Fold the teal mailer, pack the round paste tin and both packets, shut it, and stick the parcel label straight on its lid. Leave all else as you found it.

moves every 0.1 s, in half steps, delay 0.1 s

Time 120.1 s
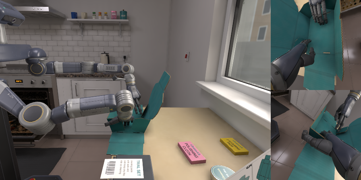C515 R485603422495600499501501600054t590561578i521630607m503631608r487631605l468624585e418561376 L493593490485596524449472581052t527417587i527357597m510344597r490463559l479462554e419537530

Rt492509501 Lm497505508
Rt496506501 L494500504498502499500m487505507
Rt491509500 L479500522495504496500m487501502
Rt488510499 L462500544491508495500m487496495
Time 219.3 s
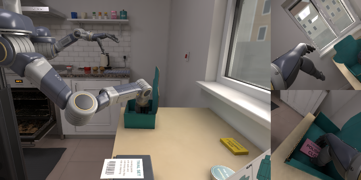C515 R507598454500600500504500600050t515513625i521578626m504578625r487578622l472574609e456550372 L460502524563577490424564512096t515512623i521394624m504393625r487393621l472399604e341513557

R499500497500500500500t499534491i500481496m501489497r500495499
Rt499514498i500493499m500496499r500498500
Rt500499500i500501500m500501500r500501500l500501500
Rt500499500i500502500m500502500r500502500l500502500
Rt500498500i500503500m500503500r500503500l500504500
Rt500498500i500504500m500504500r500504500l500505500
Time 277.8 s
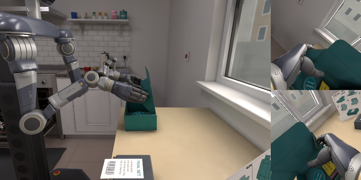C515 R506556444573537557560503420087t515497624i519601625m504597625r488595622l473596607e394579405 L507556484569538439435497424089t515503624i521398625m504400625r487397620l471405607e400578534

R486498525501474498500 L486496474498526499500i499506501m499504500r501512502l502492496
R495498519501478498500i502495501 L493498478499524497500r501512502
R501498515500482500500i500500499 L498498482499518497500i500504500r501512501
R501498509500488500500i500503499 L500498489500510500500i500501500m500499500l502497498
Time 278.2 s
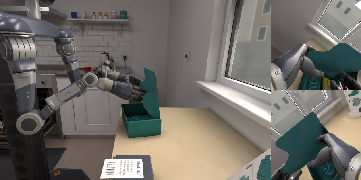C515 R503556450563537569573503432083t515497624i522593626m504596625r488597622l472597606e391579406 L505556479558537427422497437084t515503624i520404626m503404625r488406622l472399604e398578536

L499498497500504500500i501499500r500503500l500503502
Lr500500501l499504502
Li500499500r499499500
Lr499498500
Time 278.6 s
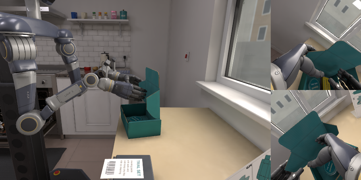C515 R504555451560537571576503435084t515497624i521596626m504596625r488597622l472597606e392579405 L505556478555537425420497439084t515503624i521404626m503403625r488409622l472401605e399577537

R498500499 Lr499497500l500501501
Lr500497500
Lr500497500
Lr500497499
R496496492
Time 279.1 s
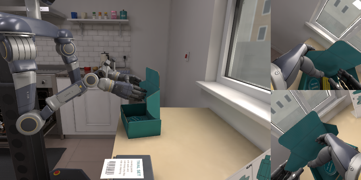C515 R504556451560537571576503435084t515497624i521596626m504596625r488597622l472597606e392579405 L505556478555537425420497439085t515503624i521404625m503403625r487404622l472402606e399577537

R491482462501494498500 L496500500501490498500
R485468432501488496500 L496502500501480496500
R479466413501486496500 L496502499500476494500
R476476410501484496500e483500487 L498502499500476494500
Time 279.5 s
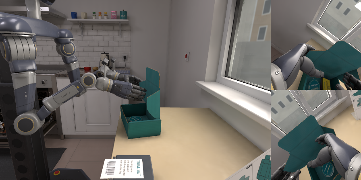C515 R502552443557536574578502438084t515497624i521596626m504596625r488597622l472597606e389579405 L505556478561536430425498434085t515503624i521404625m503403625r487403621l472402606e398578534

R475496414500484496500e479500494 L499504502500476496500
R477514414500484496500 L499504502500476496500
R482524416500484496500 L499502502500476494500
R492526418500484496500 L499502502500476494500
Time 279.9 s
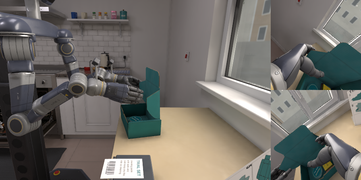C515 R496552421549534581586500448084t515497624i521596626m504596625r488597622l472597606e384579404 L505557479576533444440501420085t515503624i521403625m503403625r487403621l472403606e399578531

R522520423500484496500 L500502500500476496500
R556512431501484496500 L501502498500476496500
R575506443501486496500 L503502497501476496500
R584502452500486496500 L501502498501478496500
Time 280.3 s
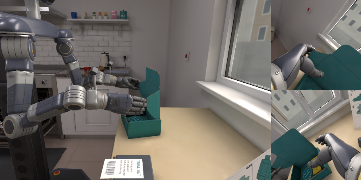C515 R501555407540533585591498458084t515497624i521596626m504596625r488597622l472597606e389576392 L506557480585530457454503411085t515503624i521403625m503403625r487403621l472403606e405577530

R590500476500486496500 L498500499500488496500
R594498501501486496500
R589498536501488496500e588452477 L497500503500500500500
R576498558500488496500
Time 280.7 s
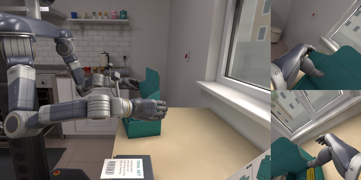C515 R520556400531531590595495469084t515497624i521596626m504596625r488597622l472597606e406566378 L507557479590528466463504407085t515503624i521403625m503403625r487403621l472403606e409576529

R545498545
R514498520 L497498501
hold
hold
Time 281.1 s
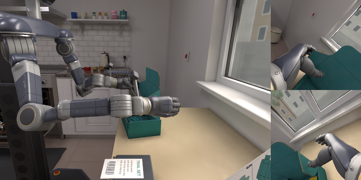C515 R531556408527530591596493474084t515497624i521596626m504596625r488597622l472597606e416561377 L507557479589528466463504407085t515503624i521403625m503403625r487403621l472403606e409576529

hold
hold
R498500506 L499500504
R498500506
